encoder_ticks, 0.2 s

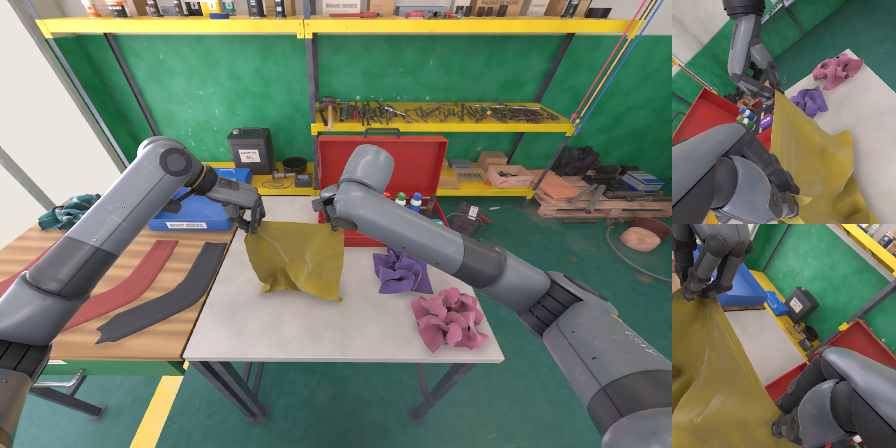R joints 53 35 -47 112 40 -84 46, 580 7 1056, 0 0 -100, 91 41 0, 0, tips 15 43 124, 24 51 125, 6 50 124, -14 43 57. L joints 34 53 -16 107 86 -84 -33, 573 205 1056, 6 1 -100, -30 95 -1, 0, tips 16 -39 125, 24 -52 125, 6 -50 124, -14 -43 56. Torso joints 700. Base. Head 0 42. Camera 134 0 1461, 74 0 -67, 0 -100 0
2646,2444,1508,3317,2502,1090,2567,0,15,43,124,24,51,125,6,50,124,-14,43,57,2440,2653,1871,3267,3022,1096,1672,0,16,-39,125,24,-52,125,6,-50,124,-14,-43,56,700,0,0,2048,2049,2527

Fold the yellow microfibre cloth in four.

2643,2442,1502,3286,2505,1127,2532,0,23,79,104,22,30,115,6,33,114,-14,43,57,2441,2641,1857,3243,3001,1118,1645,0,23,-80,103,22,-29,114,6,-33,114,-13,-42,56,700,0,0,2048,2048,2526
